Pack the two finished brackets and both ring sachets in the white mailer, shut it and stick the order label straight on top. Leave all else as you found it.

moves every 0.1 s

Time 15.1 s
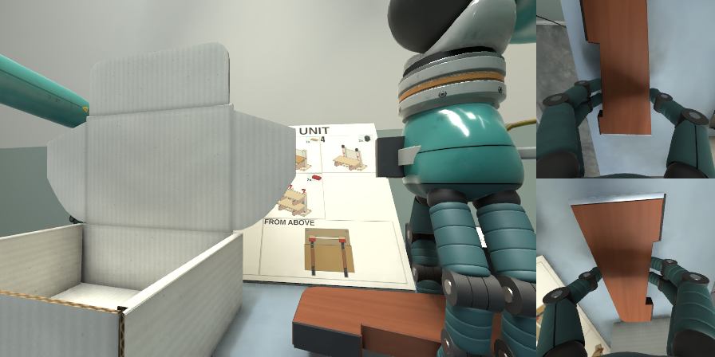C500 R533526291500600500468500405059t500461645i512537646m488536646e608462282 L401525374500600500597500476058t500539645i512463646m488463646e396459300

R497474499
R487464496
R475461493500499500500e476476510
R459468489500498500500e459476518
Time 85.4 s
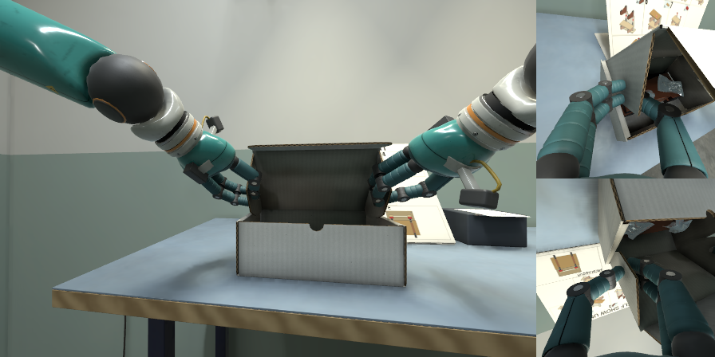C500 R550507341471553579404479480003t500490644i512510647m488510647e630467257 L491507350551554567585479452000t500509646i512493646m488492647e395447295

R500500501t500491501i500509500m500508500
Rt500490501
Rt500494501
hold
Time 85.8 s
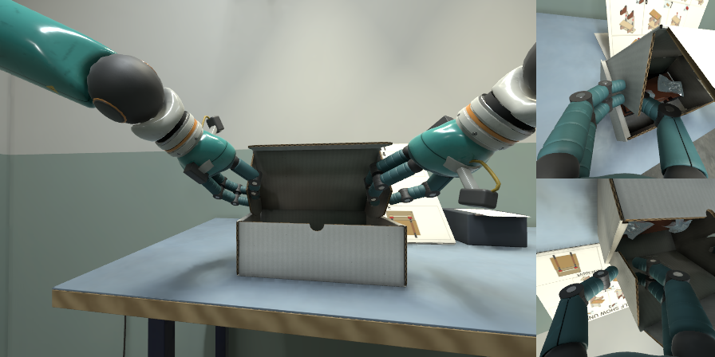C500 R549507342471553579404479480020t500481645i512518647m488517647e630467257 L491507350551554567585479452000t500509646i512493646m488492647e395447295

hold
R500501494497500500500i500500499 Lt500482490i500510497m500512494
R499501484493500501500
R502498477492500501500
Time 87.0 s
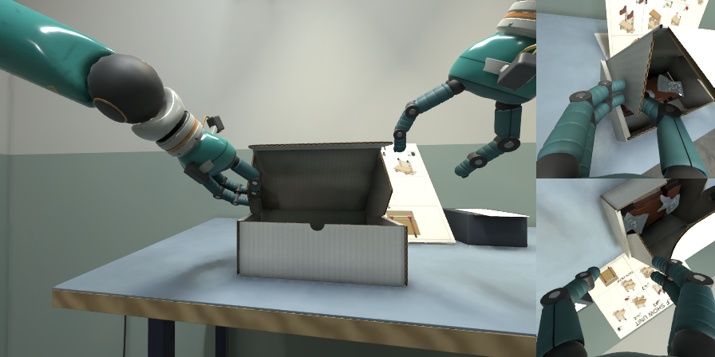C500 R562490333477578558419452533072t500455646i512544647m488544647e632454248 L491507350551554567585479452000t500508646i512492646m488492646e395447295

R499479510478526518500
R497480510478526518500
R495481511478525517500
R490481512478525517500
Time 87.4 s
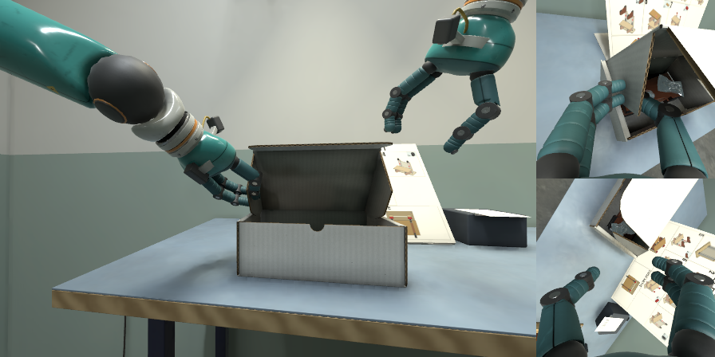C500 R560481337474588539454453576073t500455646i512544647m488544647e625450259 L491507350551554567585479452000t500508646i512492646m488492646e395447295

R483483512478525518500
R475486512478525518500
R470488512477524518500
R465492512479522517500e475497525
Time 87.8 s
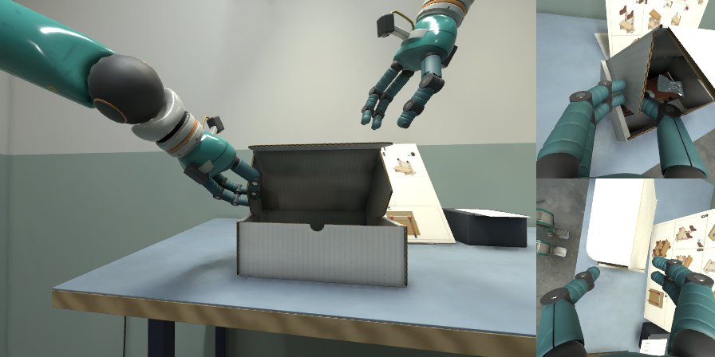C500 R550476341462590522492474596073t500455646i512544647m488544647e614448271 L491507350551554567585479452000t500508646i512492646m488492646e395447295

R461497512482519515500e476498522 Li500509498
R460503510488513510500
R462510508495506505500
R468516505498502500500
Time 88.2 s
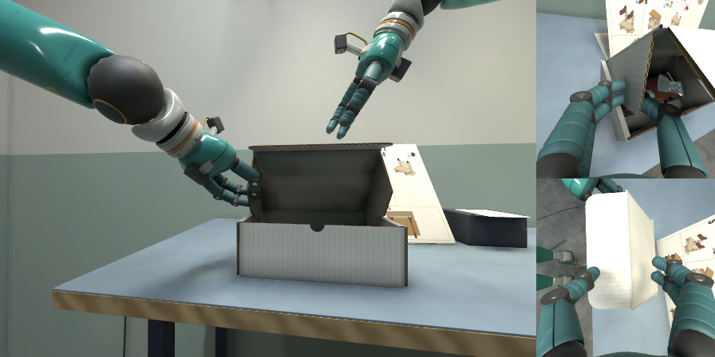C500 R533477345452587513515493599073t500455646i512544647m488544647e604449280 L491507350551554567585479452000t500508646i512492646m488492646e395447295

R474519504498501496500 Lt500483490m500512495
R481520504498500495500 Lt500492496i500504499m500506498
R486520503497500495500 Lt500501500i500501500m500499500
R491514502 L500503494497501501500t500501500i500498500m500498500
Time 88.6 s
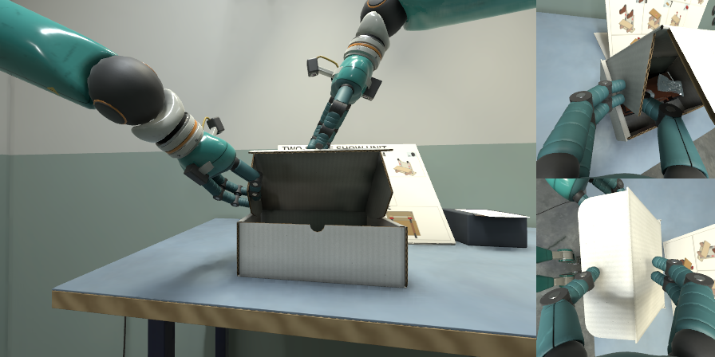C500 R523486346458590510515497599073t500454646i512544647m488544647e597450286 L491508350551554566585478452001t500510646i512492646m488491647e395447295

R496506501 L498501483494500502500t500502500i500497500m500497500
L492496477493500502500t500503500i500497500m500496500
L485492477493501501500t500506500i500496500m500496500
L474487490493500502500t500508499i500492500m500492500
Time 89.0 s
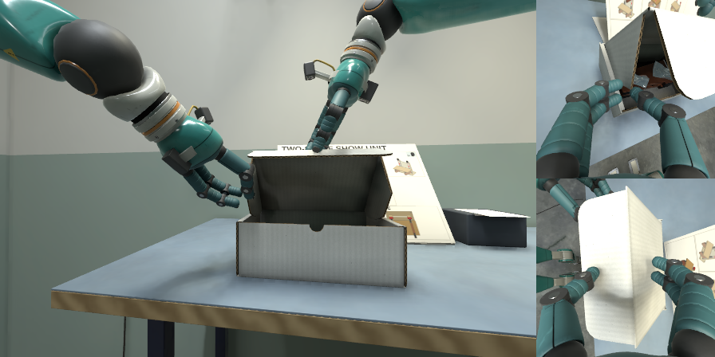C500 R523487346458590510515496599073t500454646i512544647m488544647e596451286 L488506341551561561585475454009t500514647i512488647m488488647e390444290

L463481508494500502500t500511499i500490500m500491500
Rt500501499 L469484524493502502500t500508499
L485493536489503503500t500504500
L497499543487503504500m500498500e519497521
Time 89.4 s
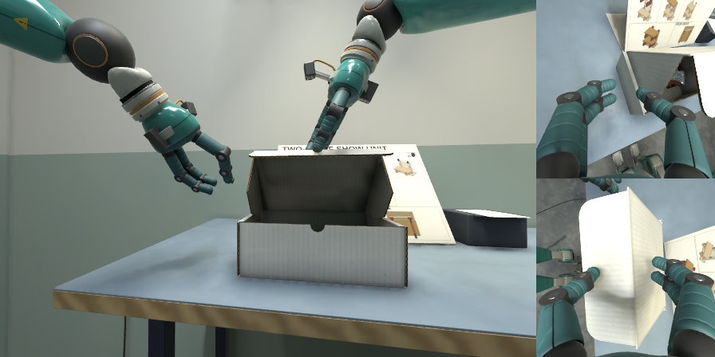C500 R523487346458590510515496599073t500455645i512544647m488544647e596451286 L476501349550570552585473455027t500524645i512479647m488479647e386442282

L504503546485503504500e527503531
L509507546484503504500
L516508545484504504500
Rt500500501 L524511539484503504500
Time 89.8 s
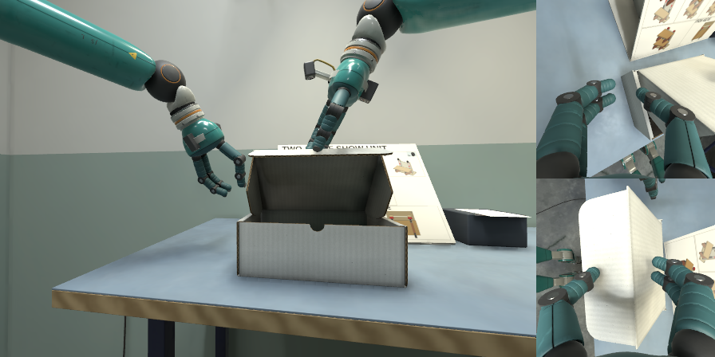C500 R523487346458590510515496599073t500455645i512544647m488544647e596450286 L481504371547584528584466458027t500523646i512478647m488478647e401444298

L529513534485502503500
L529514529488502503500
L526513522491501502500
L524512518492501502500
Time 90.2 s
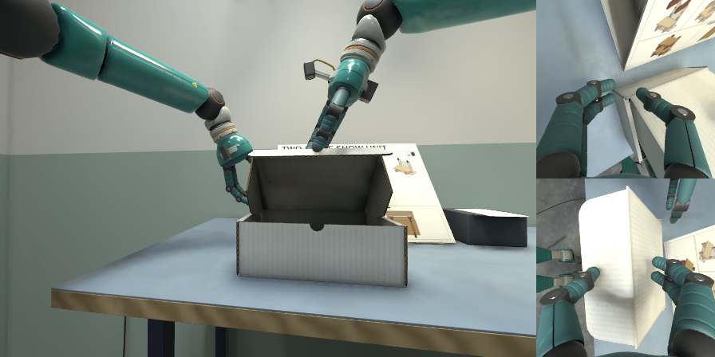C500 R523487346458590510515496599073t500455646i512544647m488544647e596450286 L493510381545589510584462462027t500523646i512478647m488478647e425452312

L522512517493501502500
L526516510494500502500
L530523500497500501500
L525523491499500500500
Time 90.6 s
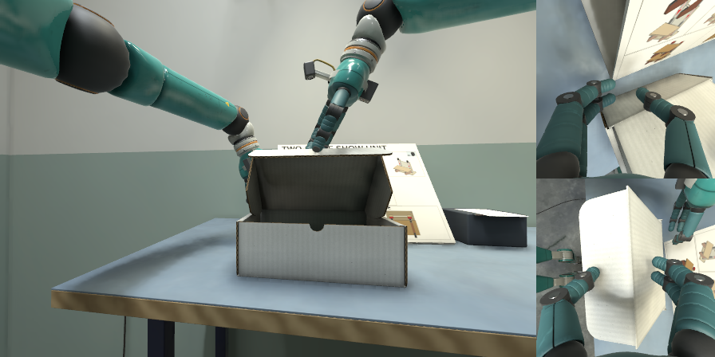C500 R523487346458590510515496599073t500454646i512544647m488544647e596450286 L504517384543590502585461464027t500523646i512478647m488478647e444461316

L513517487
L504510489
L501504495
hold
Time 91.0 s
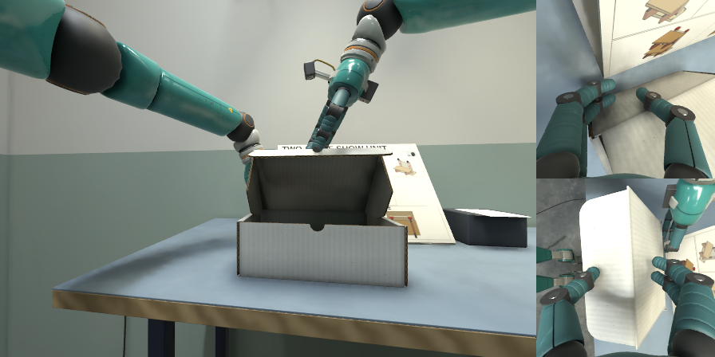C500 R523487346458590510515496599073t500454646i512544647m488544647e596451286 L508522380543590502585461464028t500523646i512478647m488478647e442461316

hold
R500501500499500499500
R500504501498500498500e495498502
R499508501496500498500e491498505
R498510501495499497500
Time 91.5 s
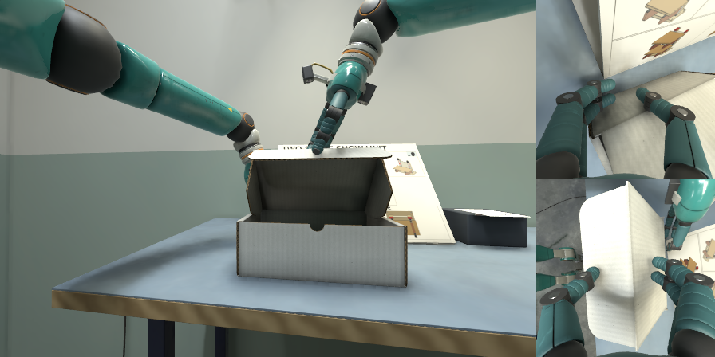C500 R523488346460591506515500599073t500454646i512544647m488544647e594450287 L508522380543590502585461464028t500523646i512478647m488478647e442461316

R498511502496500496500t500500499
R499513503498500495500 L500501500
R499514503499500495500
R500515503499500494500
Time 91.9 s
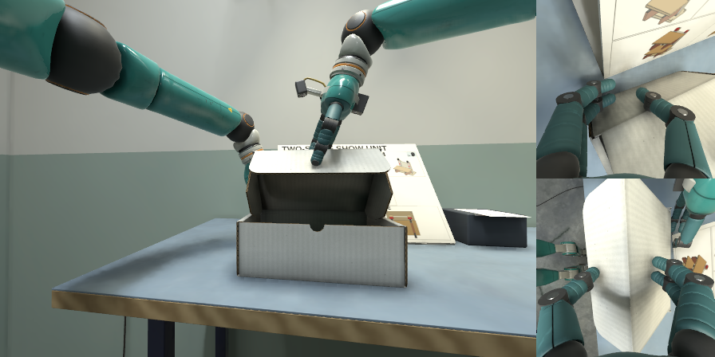C500 R522493347466594502515503599073t500454645i512544647m488544647e589451290 L507522380543590502585461464028t500523646i512478647m488478647e442461316

R500515504500500494500
R499515504501500494500t500501501
R500515503501500494500
R500515502502500494500
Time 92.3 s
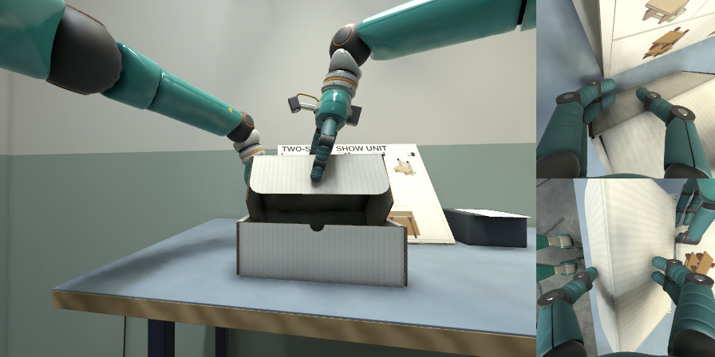C500 R522500348475597502515502599076t500452645i512544647m488545647e586452291 L507522380543590502585461464028t500523646i512478647m488478647e442462316

R500514502503500495500t500503501
R500512501504500496500t500504501m500499500
R499511500505500496500t500504500i500499500
R500509499506501497500t500507500i500497500m500496500
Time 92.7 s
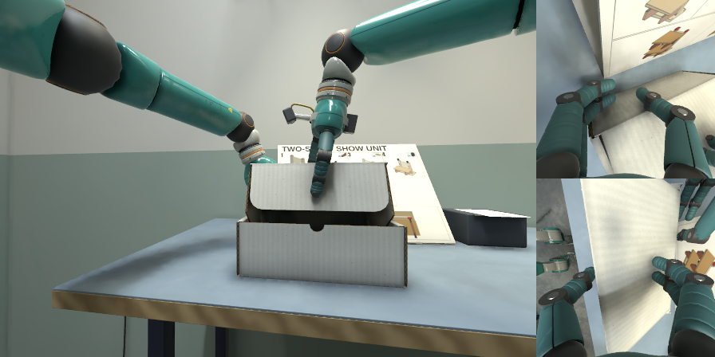C500 R522504348482598507514495599077t500451646i512544647m488545646e585452292 L508522380543590502585461464028t500523646i512478647m488478647e442462316

R500508498506501498500t500508500i500495500m500495500
R500509498506500498500e506495496
R500509498506500498500e506496496 Le501496499
R500508497505501499500
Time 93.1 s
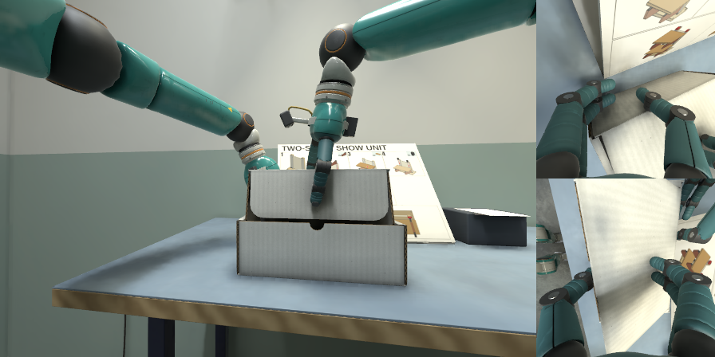C500 R522506348485597517514485598072t500453646i512541647m488545646e588450290 L507522380543590502585461464028t500523646i512478647m488478647e442461317

R500509497504501499500
R500509497m500495501
R501509498t500504500i500499500m500496501
R501508498497500501500t500501500i500499500m500498500
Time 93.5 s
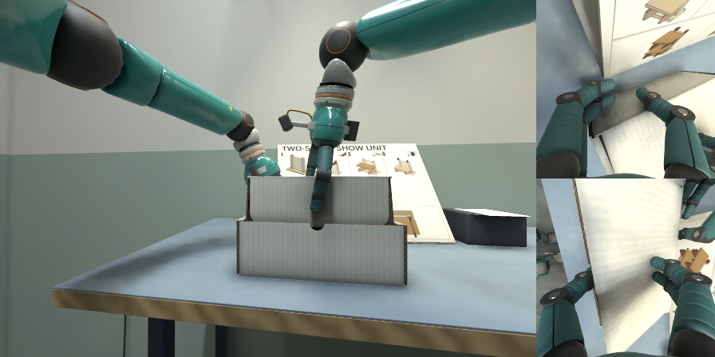C500 R522508347486597522514480597073t500454646i512542647m488546646e590450289 L507522380543590503585461464028t500523646i512478647m488478647e442460316

R501507499496500501500t500499500i500501500m500500499
R501507499495500501500t500499500m500500501
R501507499495500501500m500499501
R501506499495501501500
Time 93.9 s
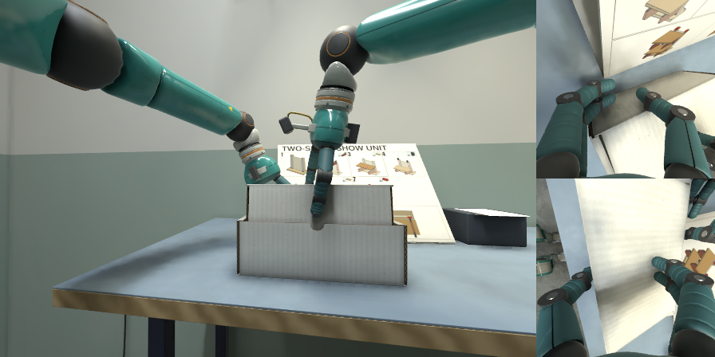C500 R521509346485597519514483598080t500449646i512544646m488549646e590451290 L508522380543590503585461464028t500523646i512478647m488478647e442460316

R501506499494501501500t500498500i500505500m500503500
R501506499494500501500t500497500i500509500m500503501
R500505499495500501500i500510500
R500505498495500501500t500499500i500505500
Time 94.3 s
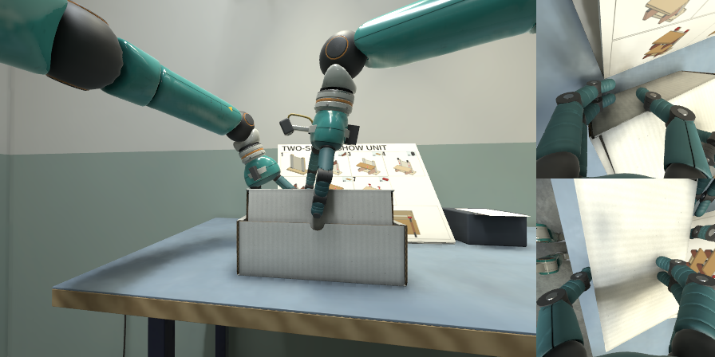C500 R522510345485598514515488598087t500447646i512549647m488553646e589452290 L508522380543590502585461464028t500523646i512478647m488478647e442460316

R500506497495500501500t500501500i500501500
R500506498495500501500i500499500m500497501
R500505498496500501500m500496501
R500504498497500501500i500499500m500495501
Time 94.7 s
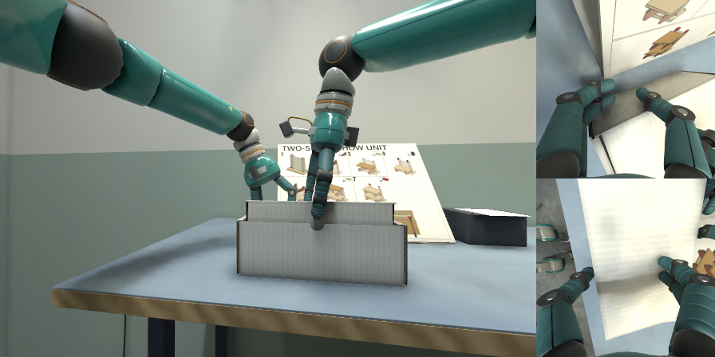C500 R521511344484598510515493599089t500448646i512552647m488555646e588453291 L508522380543590502585461464028t500523646i512478647m488478647e442460316

Rm500494501
Rm500493501
Rm500492502
Rt500498500i500502500m500493502
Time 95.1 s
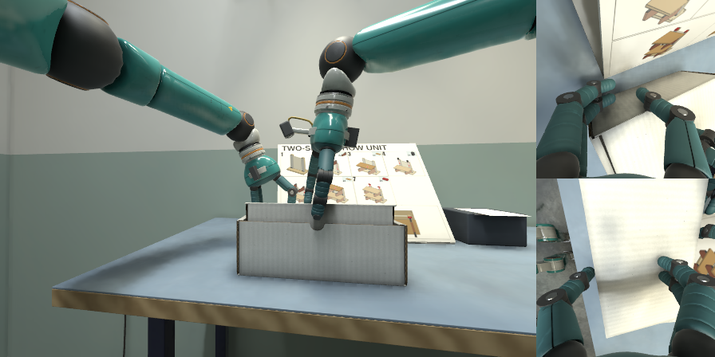C500 R521511344484598509515493599089t500448646i512552647m488555647e588453291 L508522380543590502585461464028t500523646i512478647m488478647e442460316

R499504498497500501500
R499505497496500501500m500493501
R499505497495500501500
R499506497495500501500t500499500 L499498500
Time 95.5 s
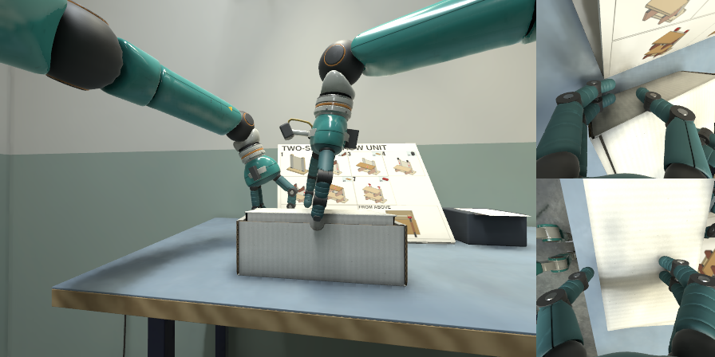C500 R521512344484598506515496599092t500446646i512553647m488556647e588454291 L507522380543590502585461464028t500523646i512478647m488478647e442460316

R499507497495500501500m500491501 L497490503
R500507497495500501500 L494479505t500499500i500501500m500501500
R500507498496500501500m500491501 L490469506501502501500t500495499i500503499m500503499
R500508498496500501500 L487464506503506502500t500499500i500501500m500501500
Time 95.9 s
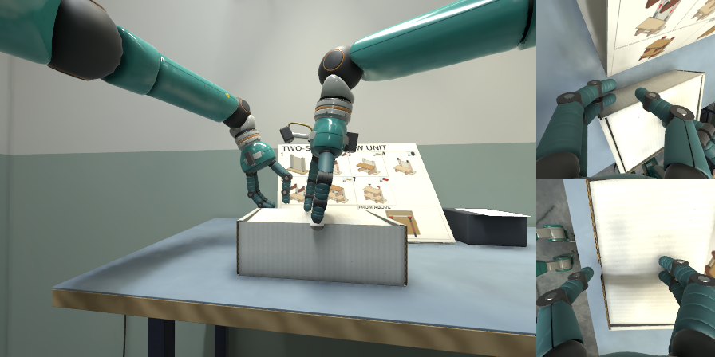C500 R521513343483599502515500599092t500445646i512553647m488556647e587455292 L505513382543590502584461463025t500522645i512479647m488479647e443457316

R500508498496500501500m500490501 L487469499507514503500t500496499i500504499m500504499
R500506498496500501500 L487478491510521504500t500501500i500500501m500500501
R500494498m500489501 L486484487512525505500
R501481498t500504500i500496500m500490501e497490498 L487486486512526506500i500499500m500499500
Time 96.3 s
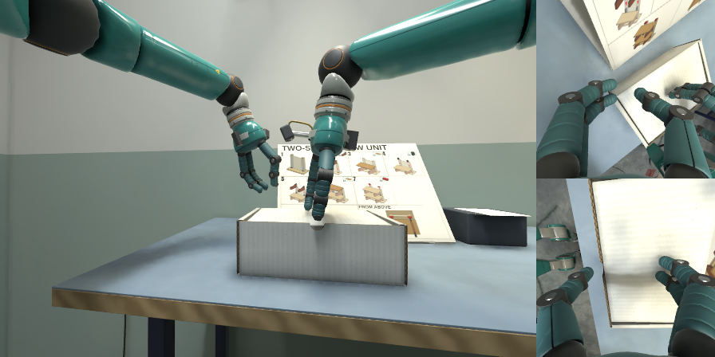C500 R521511343483599500515503599088t500445646i512553647m488548647e587455292 L498502378537593504569475432023t500521645i512480647m488480647e436450313

R507475501501499502500t500511500i500488500m500490500 L488487486512526506500
R518480502506499502500i500488500m500489500 L488487485512525506500
R535490505510499502500t500508500i500488500m500489500 L488488485512525505500
R549497508513498503500t500506500i500488500m500488500 L489487485512526505500e481486491
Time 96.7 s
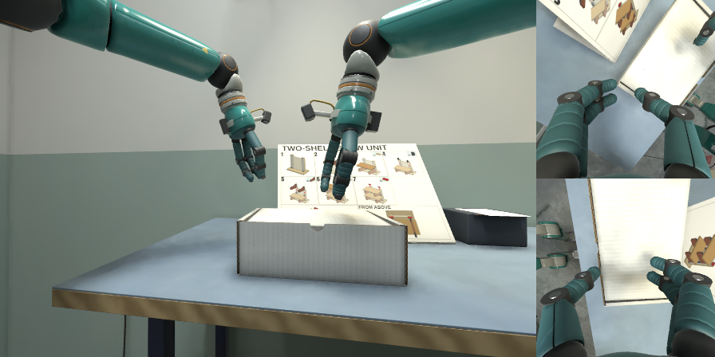C500 R532504345480597510513492599065t500456646i512540647m488537647e595451287 L493496372532594508538495408024t500521645i512480646m488480646e427444310

R558501510514498503500t500505500i500488500m500488500 L488488485511526506500
R561500510515498503500t500507500i500488500m500489500 L488487486511525506500
R561501510515498503500t500511500i500489500m500494500e543506463 L488488486511524505500
R561501511515498503500t500512500i500495500m500496500e538506462 L489489487510522505500
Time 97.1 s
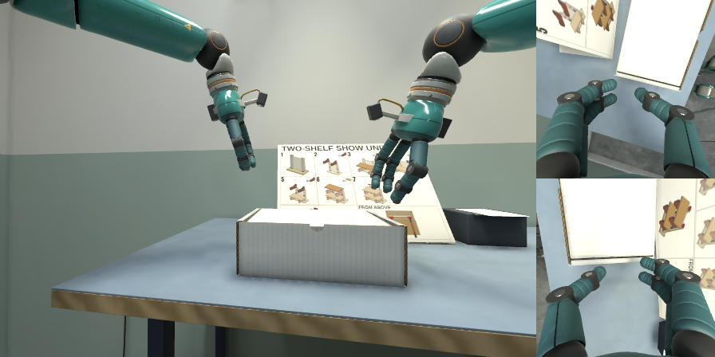C500 R559504350475592531511471595044t500466646i512526647m488526647e615454273 L487491365528595514501514401024t500521645i512480646m488480646e419440306

R561501511515498503500i500499500e533509463 L491492490508517504500
R562501511516498503500t500504499i500495499m500495499e529509463 L495494494506512502500
R562501511516498502500t500504500i500498500m500499500 L498497497502506501500
R561500512516498502500t500505499i500496500m500496499 L499499499500502501500
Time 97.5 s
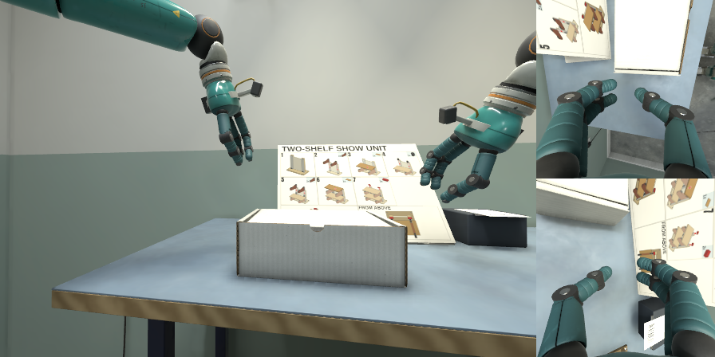C500 R583504355471582549509452587034t500472645i512524646m488523647e628458257 L485488363527595517486521403024t500521645i512480646m488480646e414439303

R561502511515498503500t500511497i500494498m500493498
R561501512515498503500t500501500i500501500m500501500
R561500512516498503500
R561501511516498503500
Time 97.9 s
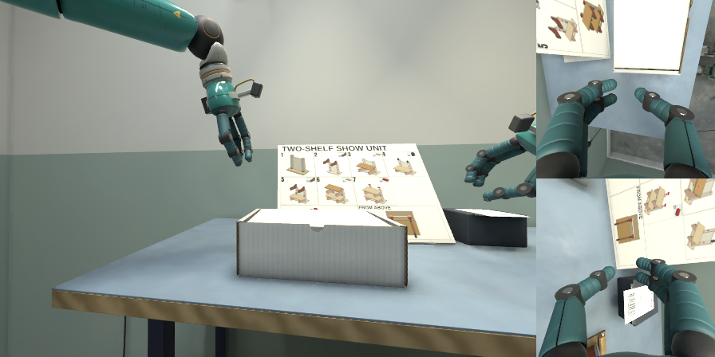C500 R613505361465566567510432573030t500476645i512523646m488522646e634464247 L485489363527595516485521403024t500521645i512480646m488480646e415439303

R558503510515498502500e504515497
R550507510513498502500
R532513507509499501500
R514519503
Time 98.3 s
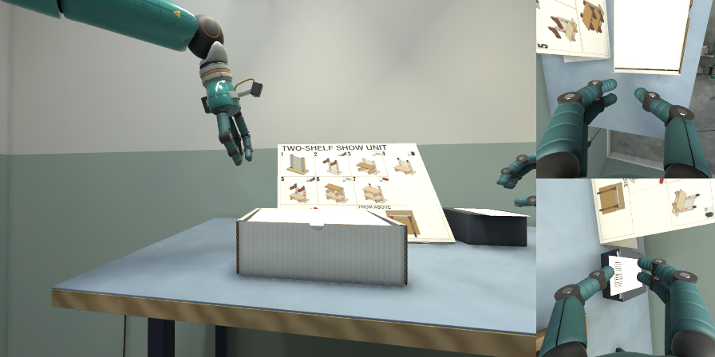C500 R631509364462554575510422561031t500475645i512524646m488523647e635472248 L485488363527595516486521403024t500521645i512480646m488480646e415439303

R504513501502500500500
R500505500501500500500
hold
hold
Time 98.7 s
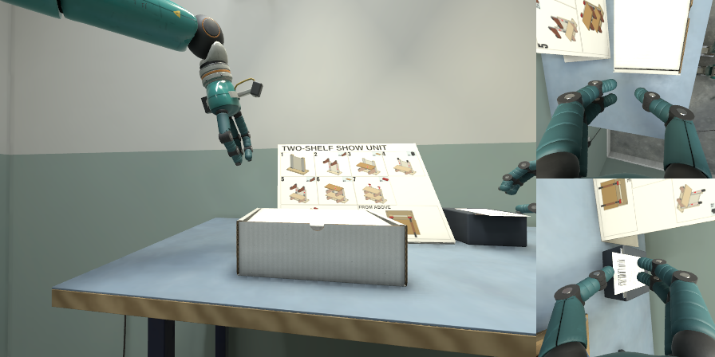C500 R632511364461553576510421561031t500475645i512524646m488523647e635474248 L485488363527595516486521403024t500521645i512480646m488480646e415439303

R501509502
R502518504500499500500
R502519508
R502513513
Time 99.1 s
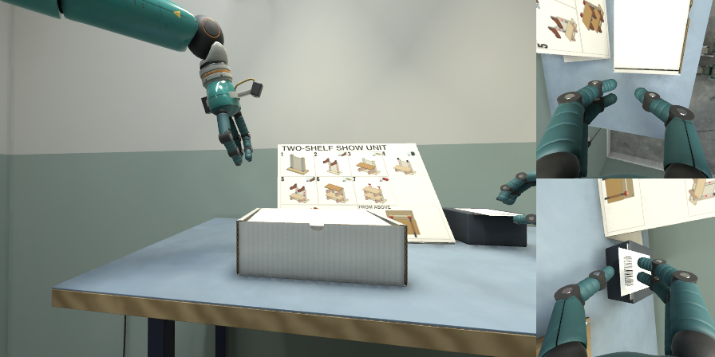C500 R632517366461553575510421561032t500475645i512524646m488523647e634478251 L485488363527595516486521403024t500521645i512480646m488480646e415439303

R502506515
R502501515
R502500509
R500500503t500504500i500496500m500496500
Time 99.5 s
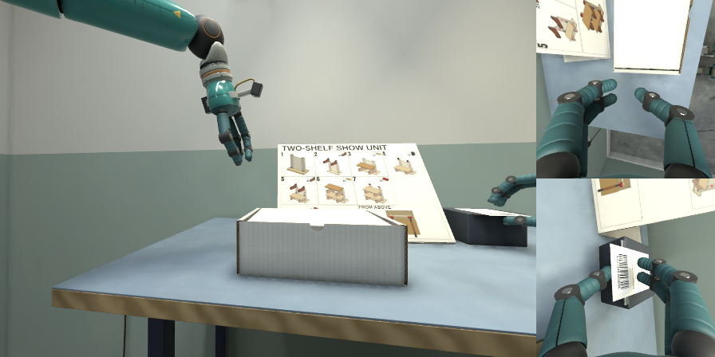C500 R633518371461553575510421561031t500475645i512524646m488523647e630481258 L485488363527595516486521403024t500521645i512480646m488480646e415439303

R500499500t500505500m500495500
R500498499t500505500i500495500m500495500
R500498498t500505500i500495500m500495500
R500498498t500505500i500496500m500495500
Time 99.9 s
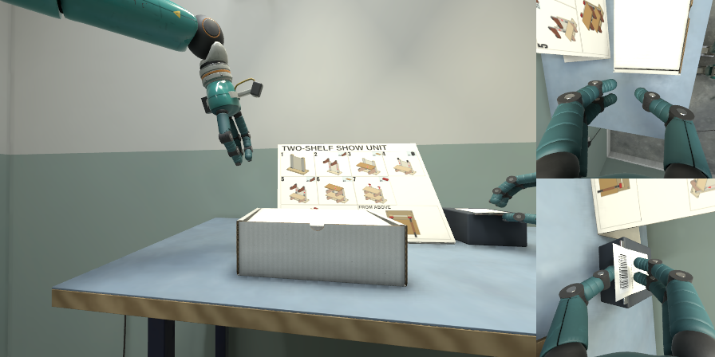C500 R633518371461553575509421561019t500481645i512518646m488518647e630480257 L485488363527595516486521403024t500521645i512480646m488480646e415439303

R500498499t500505500i500495500m500495500
R500498499t500505500i500495500m500495500
R500498499t500505500i500495500m500495500
R500498499t500505500i500495500m500495500
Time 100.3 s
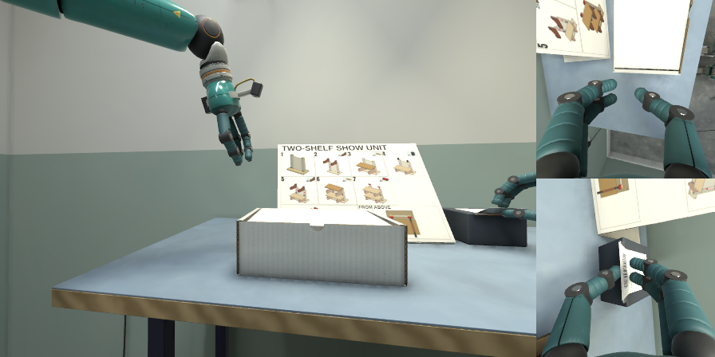C500 R633517371461553575510421561008t500488645i512513646m488512647e631480257 L485488363527595516486521403024t500521645i512480646m488480646e415439303

R500498499t500505500i500495500m500495500
R500497498t500505500i500495500m500495500
Rt500505500i500495500m500494500
R500498499i500495500
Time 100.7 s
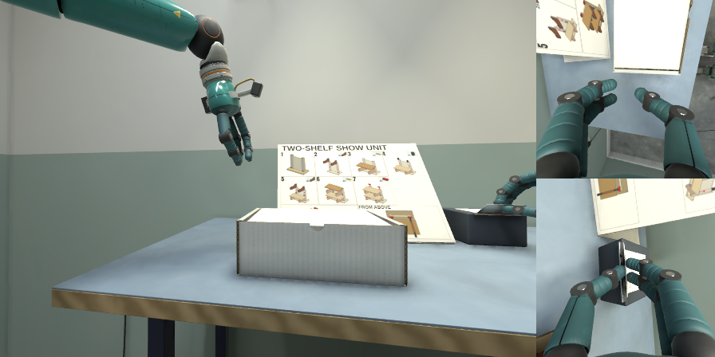C500 R633516370461553575510421561000t500492646i512508647m488508648e631479256 L485488363527595516486521403024t500521645i512480646m488480646e415439303

Rt500502499i500499500m500498499
Rt500505497i500498498m500495497
Rt500508495i500495497m500493496
Rt500508496
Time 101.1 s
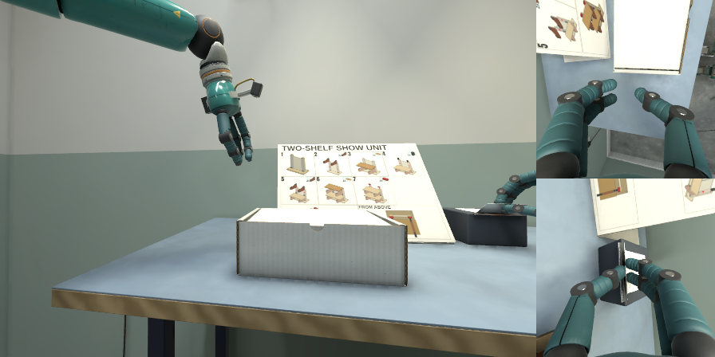C500 R633516370461553575510421561000t500493645i512507646m488507647e631479256 L485488363527595516486521403024t500521645i512480646m488480646e415439303

R500498499m500493497
R501491502t500508497i500495498
R501481504
R501474505502500499500
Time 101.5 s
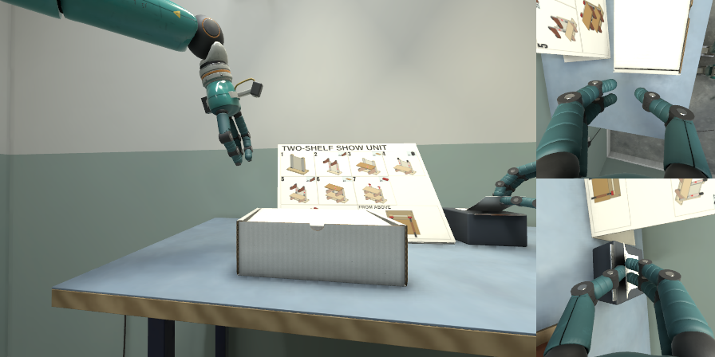C500 R633510371461553575509421560000t500494645i512507646m488507647e631477257 L485488363527595516486520403024t500521645i512480646m488480646e415439303

R501469505503500499500
R501465504506500499500
R497464503508500499500
R482471499507500499500
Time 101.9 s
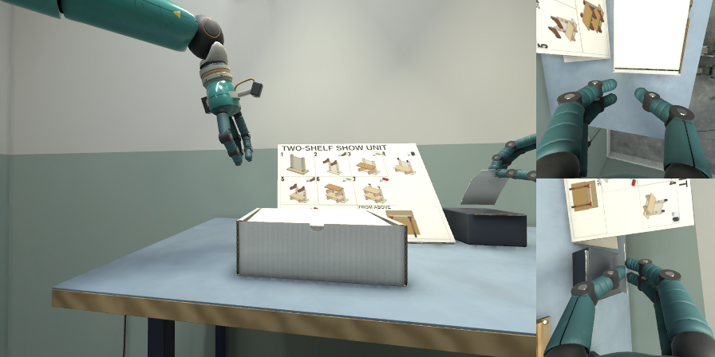C500 R632495373462546580508415553000t500494645i512507646m488507647e631473256 L485488363527595516486521403024t500521645i512480646m488480646e415439303

R465480494505500499500
R453490489503500500500
R447498487e507485480 Le500500500
R445503487e503483485
